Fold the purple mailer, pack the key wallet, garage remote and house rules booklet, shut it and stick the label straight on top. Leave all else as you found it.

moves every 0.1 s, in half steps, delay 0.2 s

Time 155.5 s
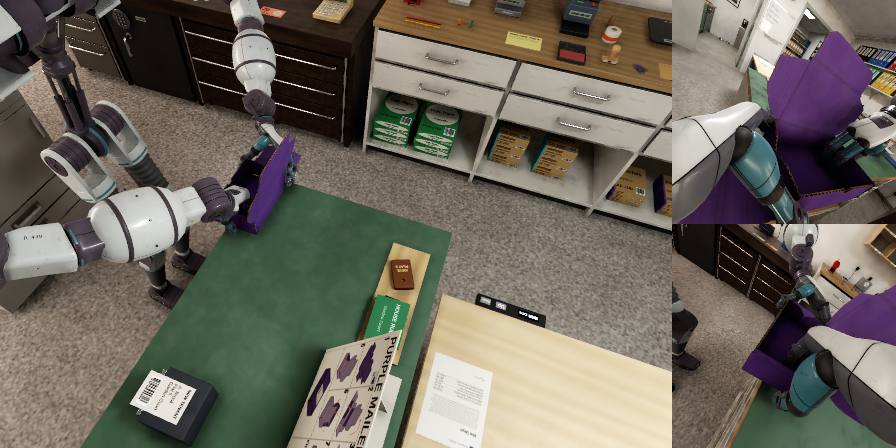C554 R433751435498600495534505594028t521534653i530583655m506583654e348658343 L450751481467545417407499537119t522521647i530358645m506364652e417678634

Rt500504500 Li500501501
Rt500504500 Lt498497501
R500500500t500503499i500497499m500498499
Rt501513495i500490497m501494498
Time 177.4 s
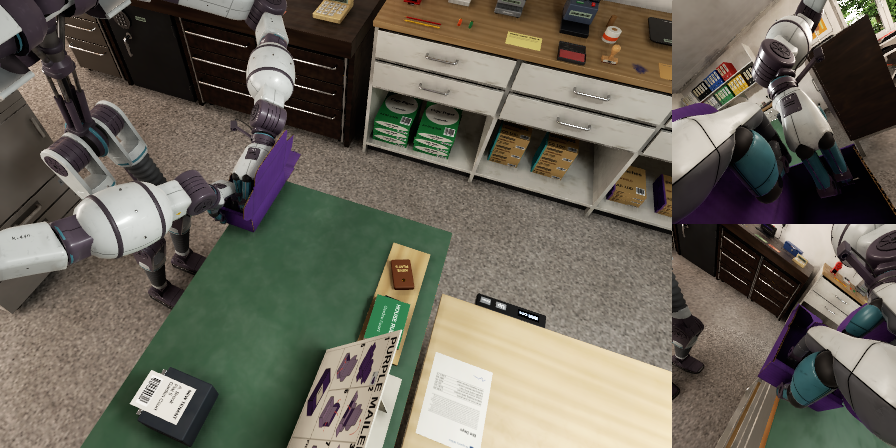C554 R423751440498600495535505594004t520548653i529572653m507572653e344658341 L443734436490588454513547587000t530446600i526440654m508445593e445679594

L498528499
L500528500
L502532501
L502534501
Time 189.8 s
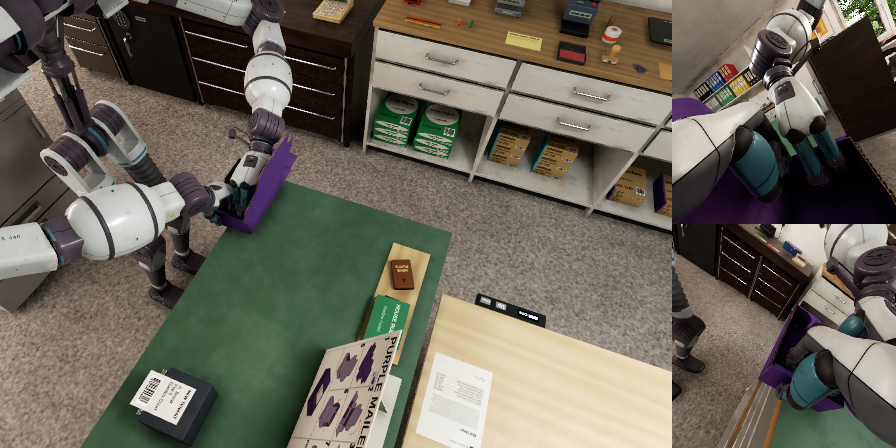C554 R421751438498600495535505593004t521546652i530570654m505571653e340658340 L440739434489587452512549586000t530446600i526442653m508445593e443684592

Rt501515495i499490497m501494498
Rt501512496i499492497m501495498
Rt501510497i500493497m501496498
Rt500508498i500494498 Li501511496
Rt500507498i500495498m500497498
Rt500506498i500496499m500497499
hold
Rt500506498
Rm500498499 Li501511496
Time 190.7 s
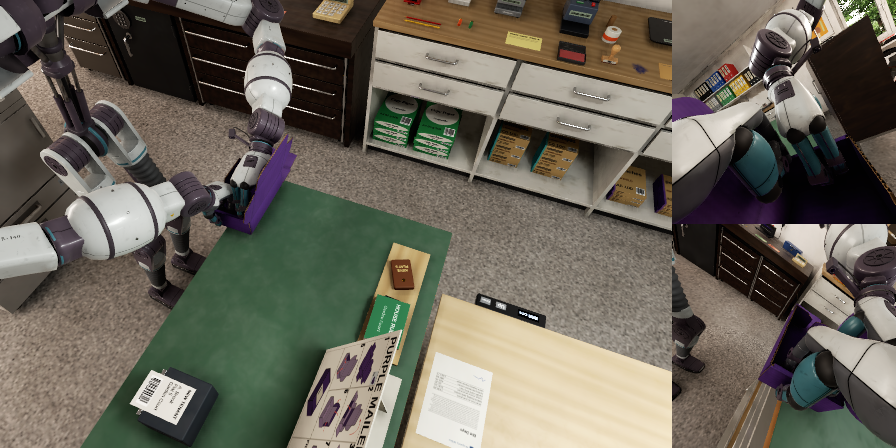C554 R421751438498600495535505593006t521545653i530570654m506571653e340658340 L440739434489587452512549586000t530446600i526441653m508445593e443684592

Rt500504499i500497499
Rt500502500i500499500m500499500
Rt500499500i500501500m500501500
hold
Ri500501500m500501500 Li501510496
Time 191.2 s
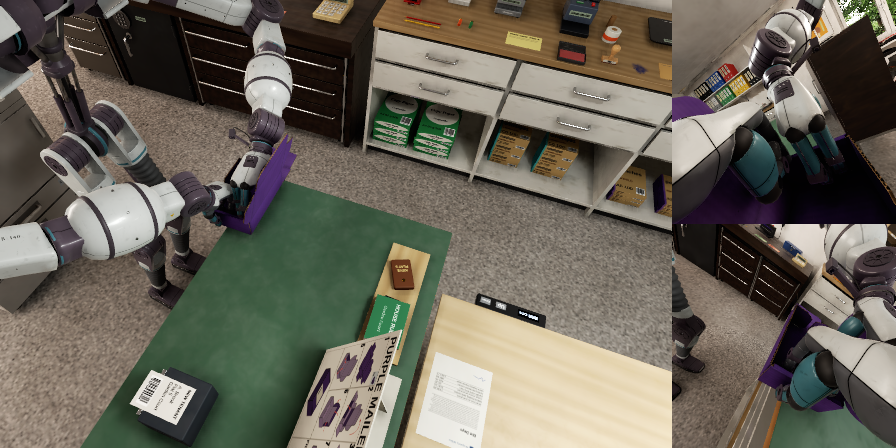C554 R421751438498600495535505593007t521544653i530571655m506572654e340658340 L440740434489587452512549586000t530447600i526441653m508445593e443684593

Rt500499500i500501500m500501500
Rt500497500i500503500m500503500
Rt500493500i500508500m500507500
Rt500492500i500510500m500509501
hold
Ri499504500 Li500509496
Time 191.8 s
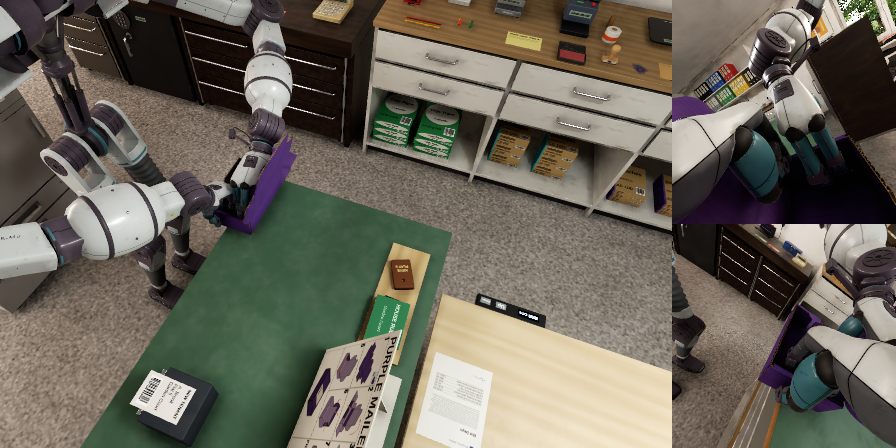C554 R421750438498600495535505593012t521541653i530573655m506574654e340657340 L440739434489587452512549586000t530447600i526441653m508445593e443684592

hold
hold
hold
L506536500i500508496
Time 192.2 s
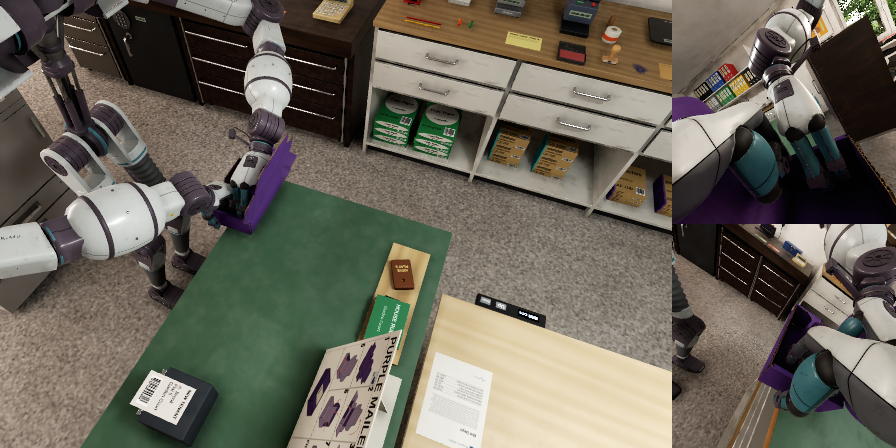C554 R421750438498600495535505593027t521534653i530582655m506582655e340657340 L440739434489587452512549586000t530447600i526442653m508445593e443684592

L504526498
L504514498
L504500498e511482496
L504484501e513474500
L505470510
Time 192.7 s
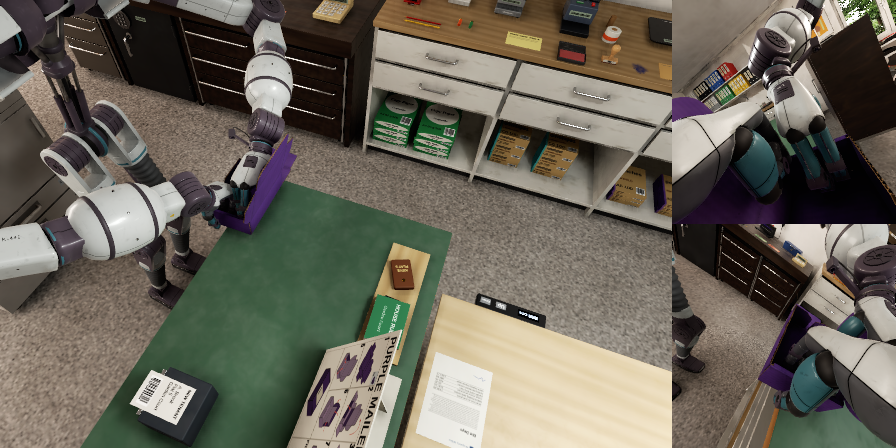C554 R421751438498600495535505593027t521534653i530582655m506582655e340658340 L441739434489588453512548587000t530447600i526442653m508445593e444684592

R499502502 L503462524i499500500
L506462542i500499501
L507464551i500498501
L507478538i500497501
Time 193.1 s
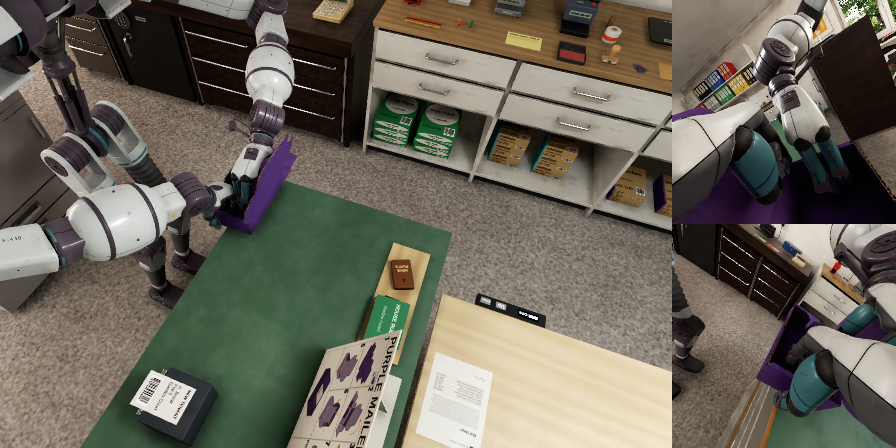C554 R422750438498600495535505593027t521534653i530582655m506582655e340657340 L442733437490588454512547587000t530448601i526444652m508445593e445679595

Li500498501
hold
hold
hold
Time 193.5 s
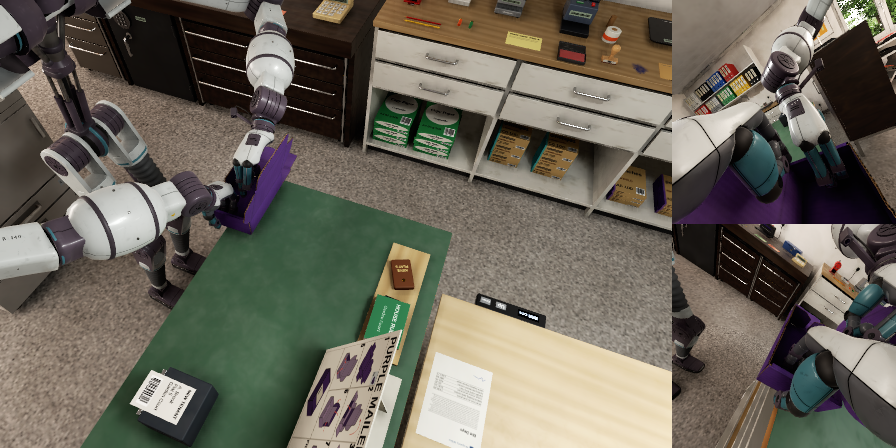C554 R422750438498600495535505593027t521534653i530582655m506582655e340657340 L443728444491588454512547587000t530446600i526440654m508445593e444675602

hold
R497504503
L498504499
hold
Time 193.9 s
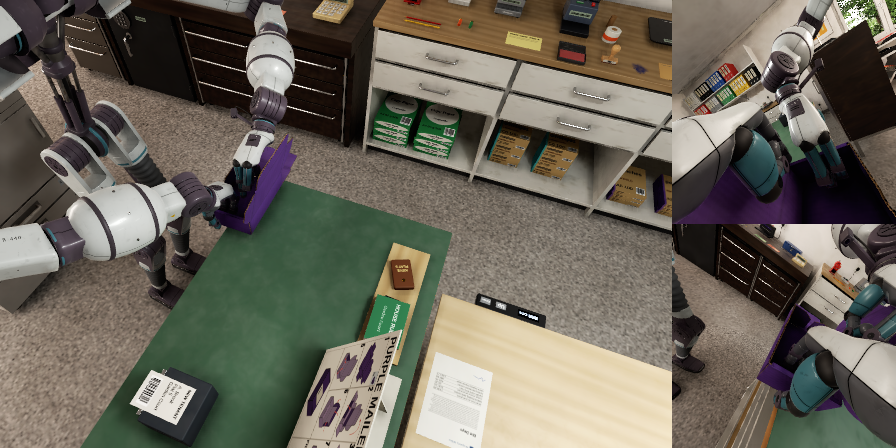C554 R422750438498600495535505593027t521534653i530582655m506582655e340657340 L443728443490588454513547587000t530446600i526440654m508445593e444675602

hold
hold
hold
R499504502 L503492531506500500500
R497506500502498501500 L505480559511498499500e497456544
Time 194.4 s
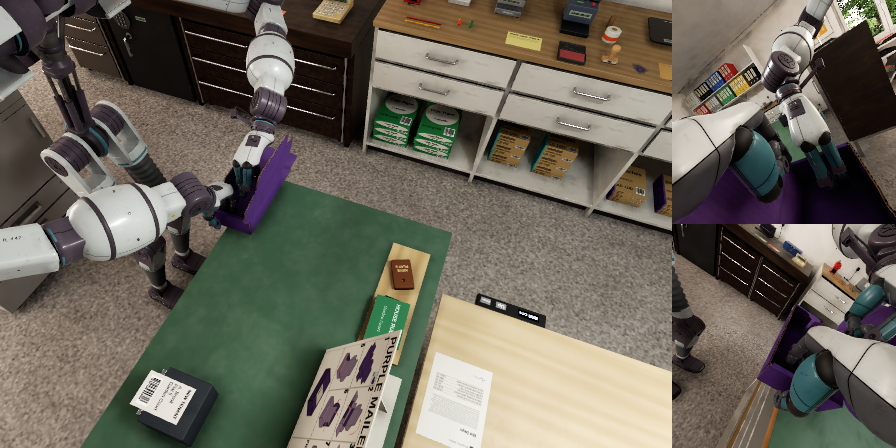C554 R422751438498600495535505593027t521534653i530582655m506582655e340658340 L443729443490588454512547587000t530446600i526440654m508445593e444675601

L508472575514498499500e493444554
R500502500 L506474576517498499500e489448553
R510502498504500498500 L511480586520500496500e482448558
R521502491511500496500 L512486597522500495500e477446564
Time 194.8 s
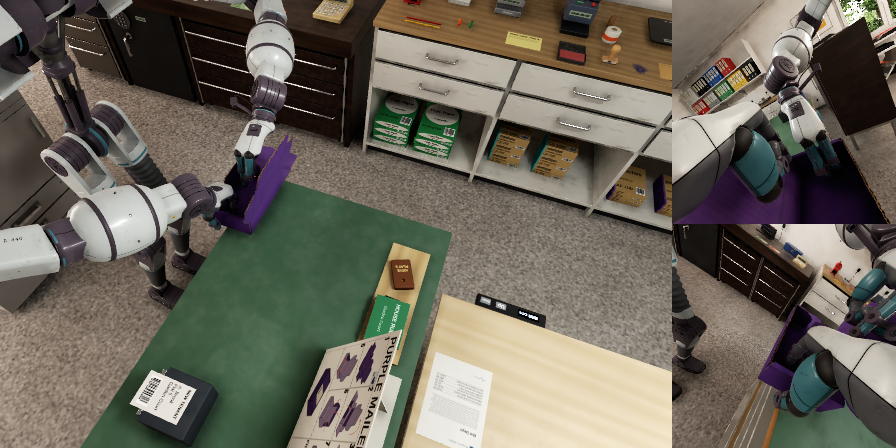C554 R421751438498600496535505594027t521534653i530582655m506582655e340658340 L444725453491591459512541590000t530446600i526440654m508445593e443668609

R526504485515500494500 L514488604524500494500e471446565
R528504482516500493500 L514488604525500492500e468450562
R527504486518500491500 L515496599526500494500e470456551
R520508488516500493500 L515506594529500496500e476466537
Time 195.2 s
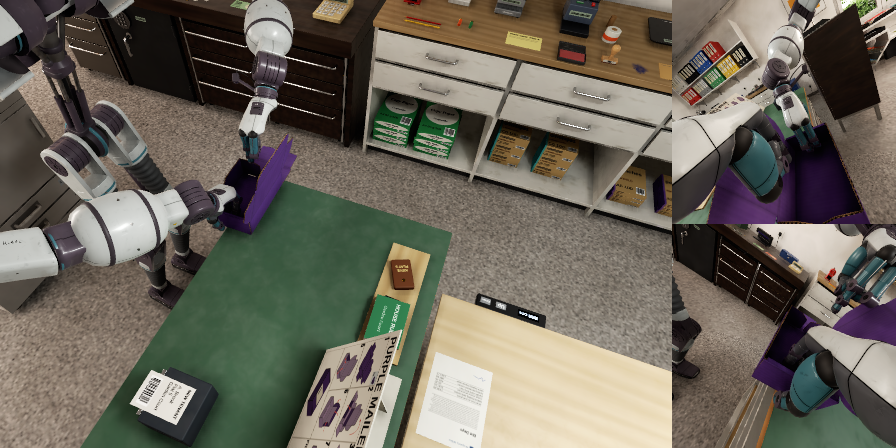C554 R425751437500600502535498594027t521534653i530582655m506582655e339659340 L446722473495596473512528595000t530446600i526440654m508445593e438657622

R512506492511502496500 L516512590531500497500e481468531
L517512582530500499500
L512508554520500498500
L505502522
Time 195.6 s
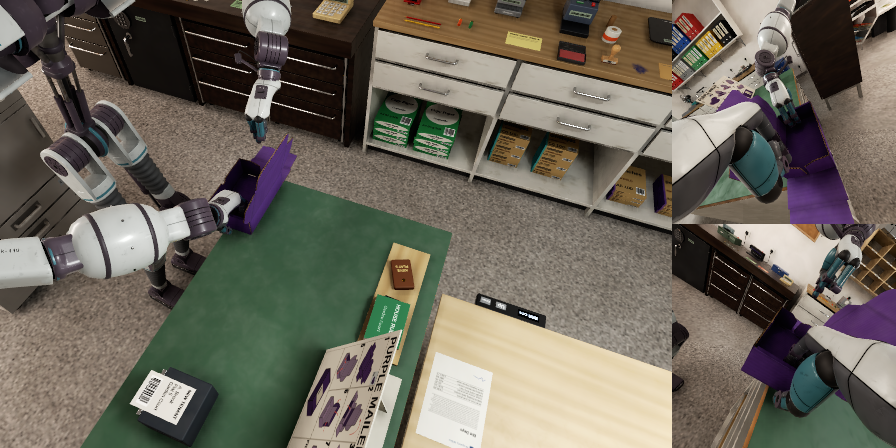C554 R429752435504599513534487593027t521534653i530582655m506582655e336662340 L449722493500600491513509599000t530446600i526440654m508445593e432649632

hold
hold
L501502498502500501500
hold
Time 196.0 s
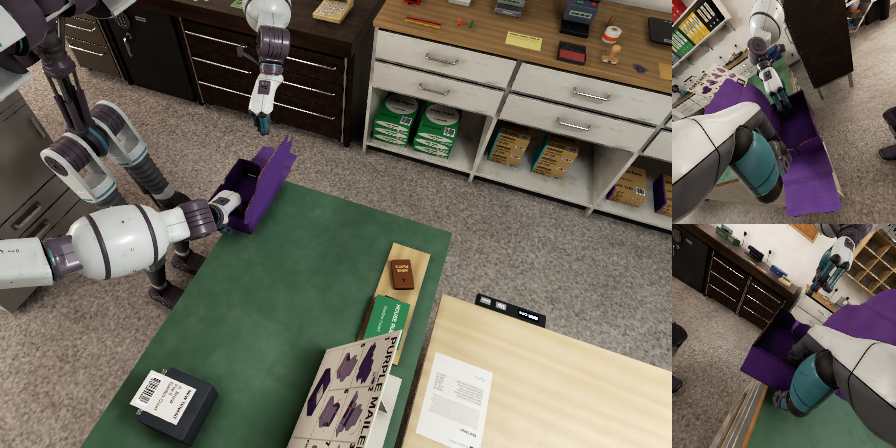C554 R430752435505599513535486593027t521534653i530582655m506582655e336662340 L451723501500600499513501599000t530446600i526440654m508446593e430647634

hold
R501500498
hold
hold
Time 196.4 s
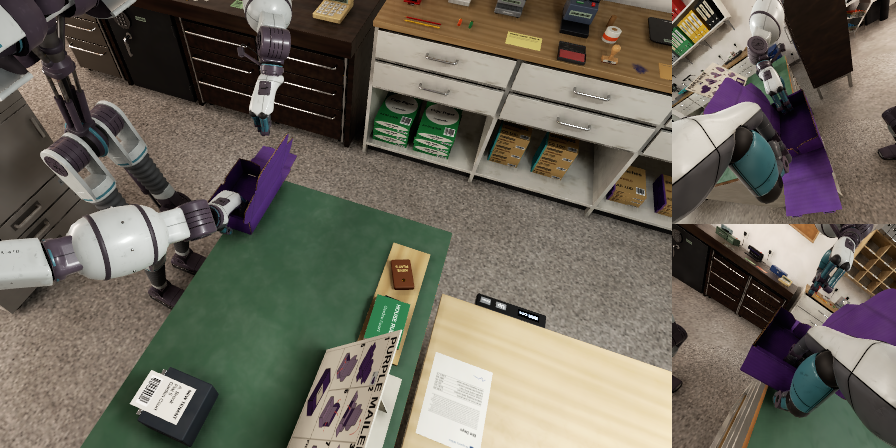C554 R430752435505599513535486593027t521534653i530582655m506582655e336662340 L451723501500600500513500599000t530446600i526440654m508446593e431647634

R500500500
hold
R500502503t500504500i500496500m500496500
R500504503t500505500i500494500m500495500
R500508503t500505500m500495500
R500508500t500504500i500494500m500495500e504498501
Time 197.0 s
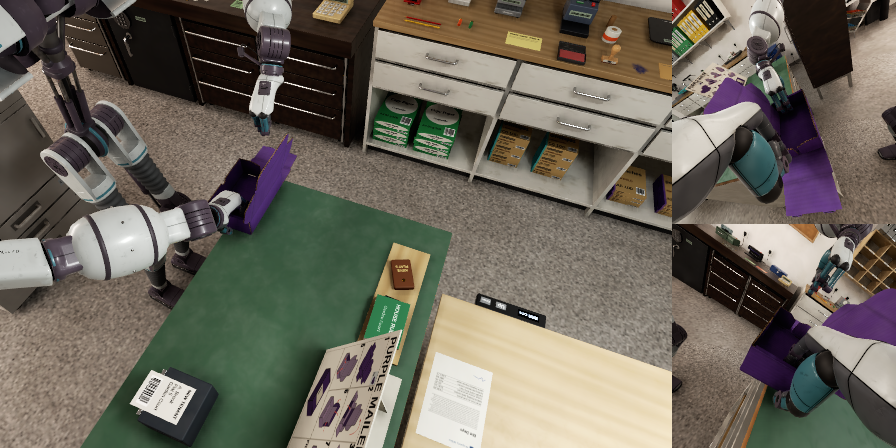C554 R430752434505599513535486593027t521534653i530582655m506582655e336662340 L451723501500600500513500599000t530446600i526440654m508446593e431647634

R500510500t500504500i500494500m500495500
R500512500i500494500m500495500
Rt500504500i500494500m500494500
Rt500504500i500494500m500494500
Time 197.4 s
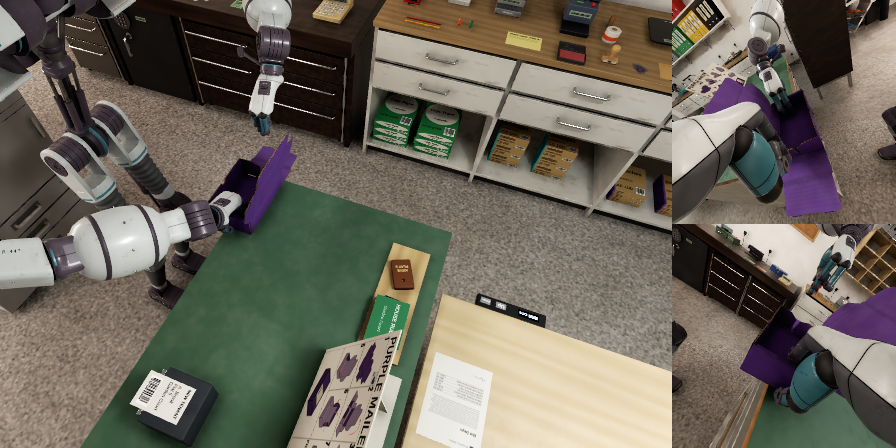C554 R430753435505599513535486593014t522540653i530574655m506575655e337662341 L451723501500600500513500599000t530446600i526440654m508446593e431647634

R500512503t500502500i500493499m500494499
Rt500503499i500497499m500499499
Rt501510497i500494497m500499498
Rt501516495i500491496m500497498
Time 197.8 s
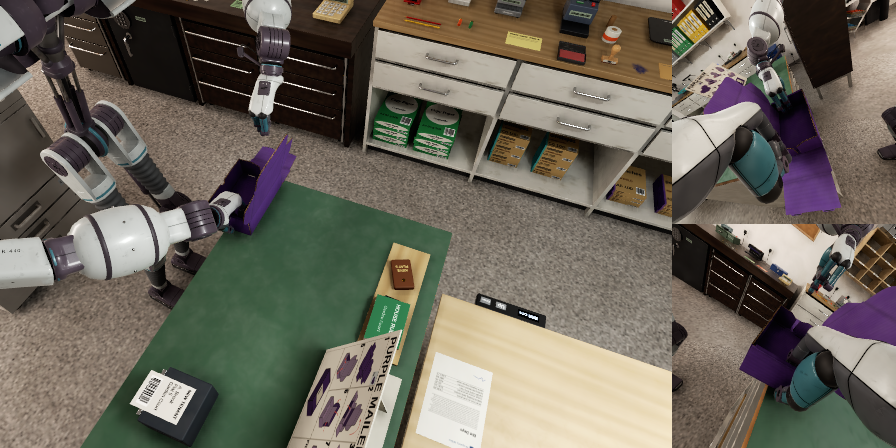C554 R430753434504599512535487593007t522542654i530568655m506569655e337662341 L451723501500600500513500599000t530446600i526440654m508446593e431647634

Rt501517495m500496498
Ri500490496m500495498 Lt500499502i499496501
Rt501516495 Lt499501521i498479505m500499514
Ri499490496 Lt495522546i497455505m498486539
Lt492556550i501441500m497450556
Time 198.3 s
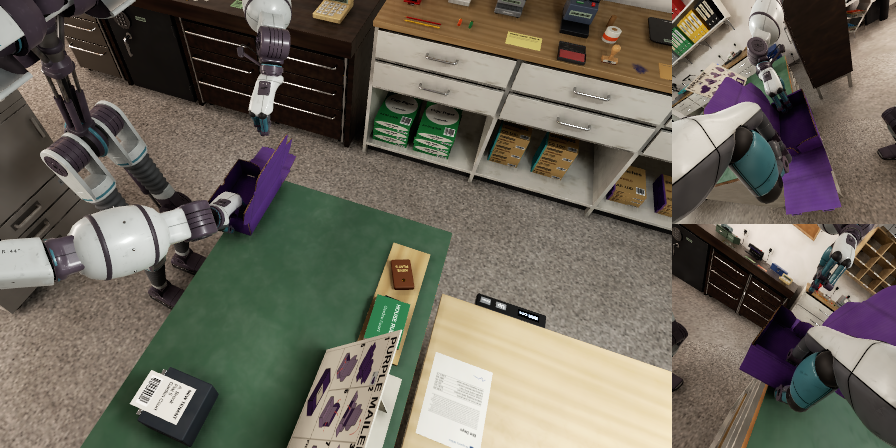C554 R430753434504599512535487593005t522543653i530568655m506569654e337662341 L451723501500600500513500599000t530446600i526440654m508446593e431647634

Lt493562533i504455498m498434547
Lt496546509i506475496m500445522
Lt499522498i504484496m501472504
Lt500508497m500484499
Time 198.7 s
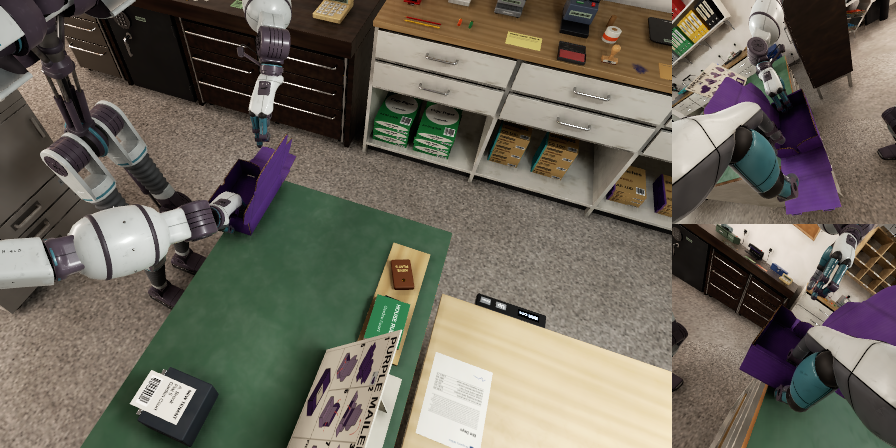C554 R430753434504599512535487593004t522543653i530568654m505569654e337662341 L451723501500600500513500599052t524478651i525393658m506419643e431647634

Lt500504499
hold
hold
hold
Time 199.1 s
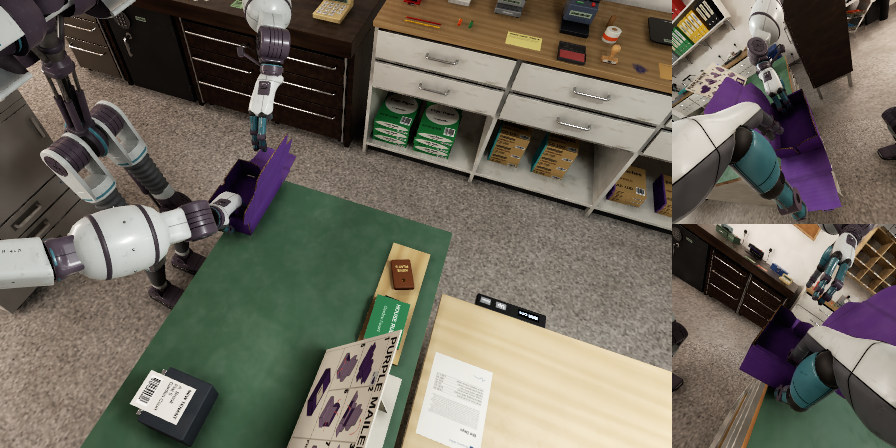C554 R430753434504599512535487593004t522543653i530568654m505569654e337662341 L451723501500600500513500599119t522512652i530371654m506371655e431647634

hold
L507510519508490509500t500498501i500505501m500502500
L513522540514482520500t500495501i500508501m500506500
L515528550518476526500t500492501i500511501m500509500
L515528550518474526500t500489501i500510500m500511500
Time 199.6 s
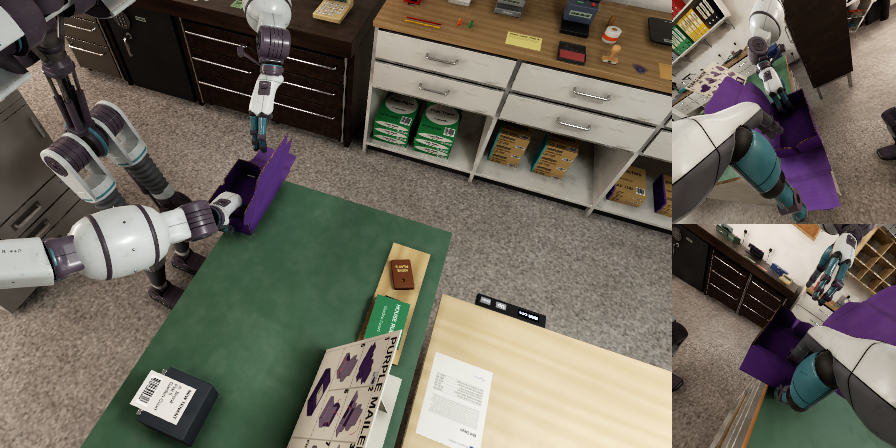C554 R430753434504599512535487593004t522543653i530568654m505569654e337662341 L451724502498600502510498599119t522513652i530372654m506370654e430647634

L512528547518474526500t500488501i500510500m500511500
L512528547516474527500i500510499m500511500
L511528546514474527500t500496499i500511500m500511500
L512528544512474526500t500499498i500511500m500511500
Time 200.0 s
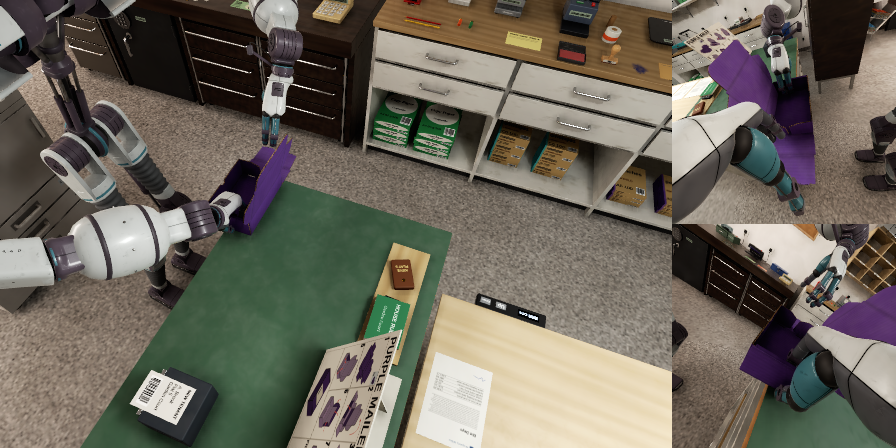C554 R430753434504599512535487593004t522543653i530568654m505569654e337662341 L453728512481598511495488599103t522505653i530384655m506380654e428647636

L511528543512472526500t500496499i500511500m500511500
L509528542512472526500t500492500i500511500m500511500e494494508
L507530538509472526500t500490500i500511500m500511500e492498506
L507532535506472526500t500489500i500505500m500512500
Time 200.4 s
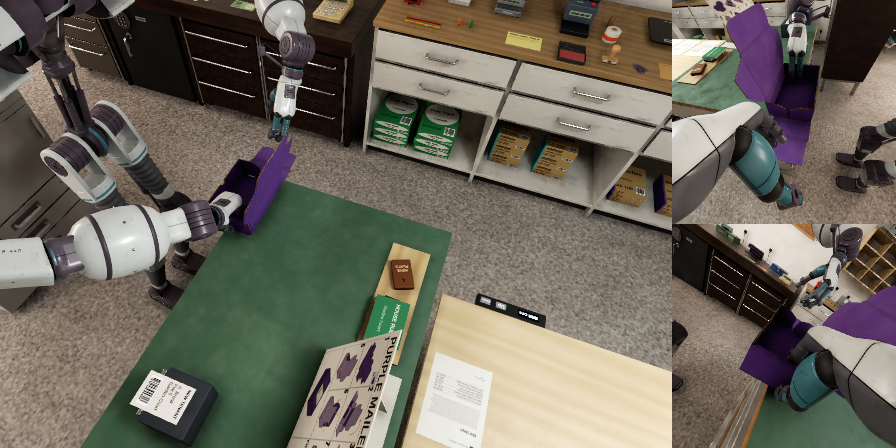C554 R430753434504599512535487593004t522543653i530568654m505569654e337662341 L454735522457589513478475594079t522496653i529399655m506395654e426648637

L506534534506472526500t500490500i500505500m500505500
L505536531505472525500t500490500i500503500m500505500
L503538524504470527500t500489500m500503500
L502538520502472525500t500499500m500502500
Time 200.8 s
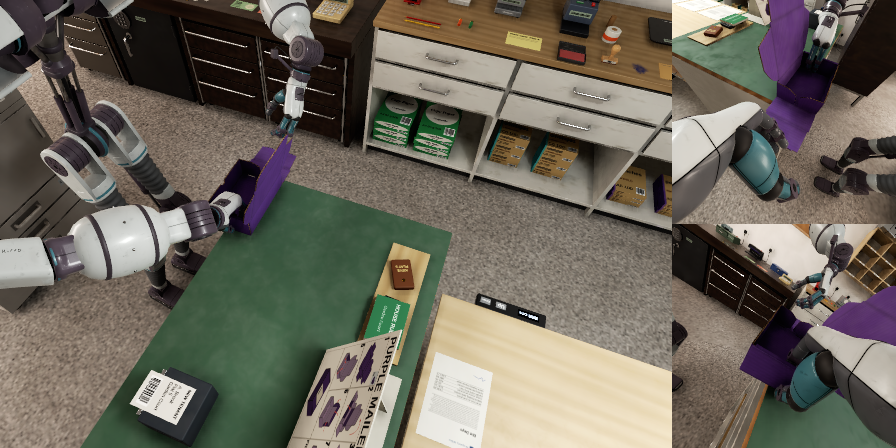C554 R430753434504599512535487593004t522543653i530568654m505569654e337662341 L454741530438578507466465587056t522484653i529409655m506409654e425649639

L501524511501482514500t500491499i500508499m500505499
Lt500499500i500501500m500501500
L501500498500500500500t500499500
Lt500499500
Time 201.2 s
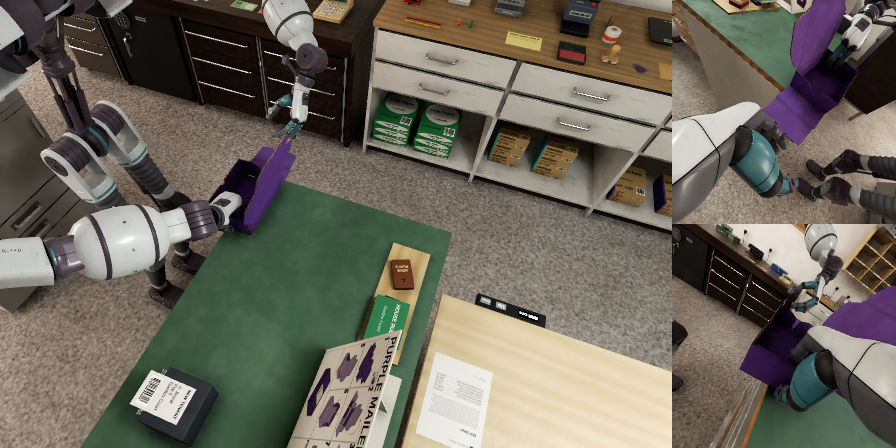C554 R430753434504599512535487593004t522543653i530568654m505569654e337662341 L454747533426568497457457580046t522477654i529411655m506411654e423651639

hold
hold
hold
L501500498
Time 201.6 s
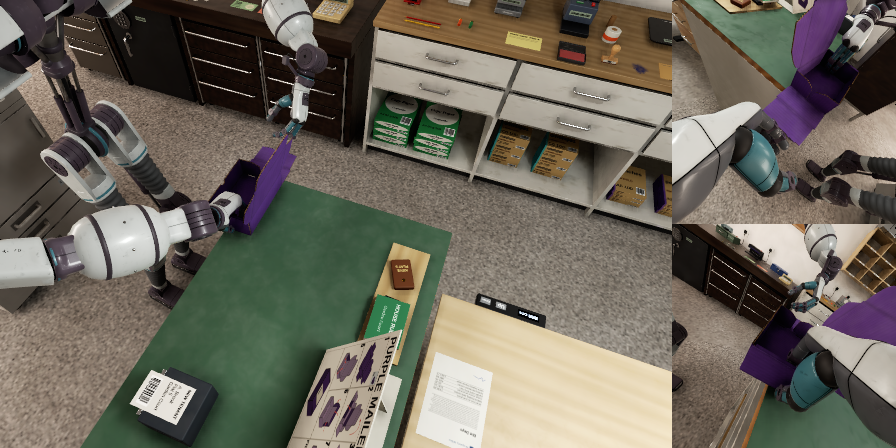C554 R430753434504599512535487593004t522543653i530568654m505569654e337662341 L454747533426567496457457579041t522473653i529413654m506412654e423651639

L504498498
hold
hold
L500502500
hold
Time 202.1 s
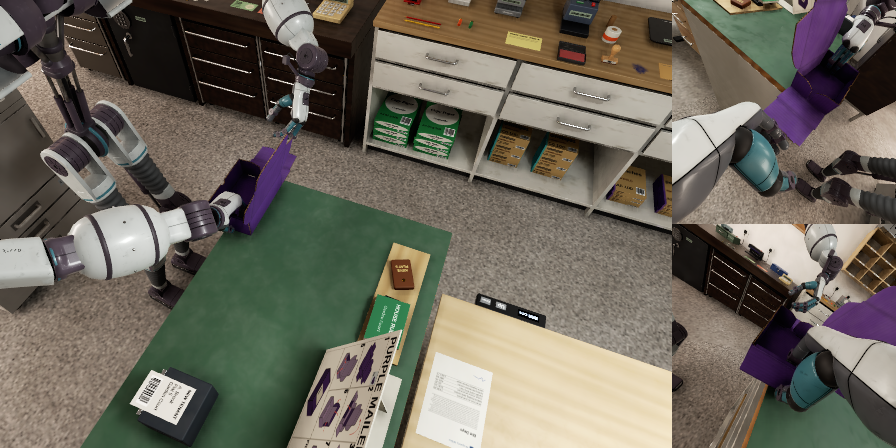C554 R430753434504599512535487593004t521544653i530568654m505569654e337662341 L454746533426567496457457579041t522473653i529412654m506412654e423651639

L498512499500494506500
L498530496500484513500
L497546495499476520500
L495552496499474523500
L495550493496472523500e502524491
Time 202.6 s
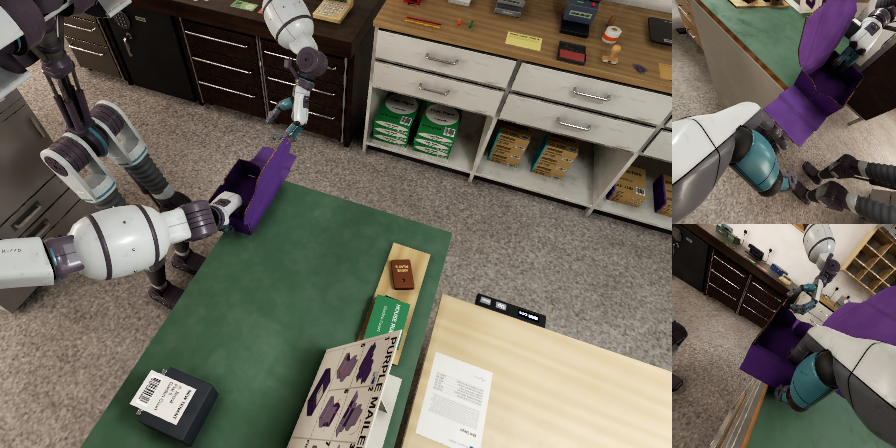C554 R430753434504599512535487593004t521544653i530568654m505569654e337662341 L453750532423563490454455576041t522473653i529412654m506412654e423653639

L493544489496472520500
L489530482496472520500
L485512471493472520500
L480502465492472519500
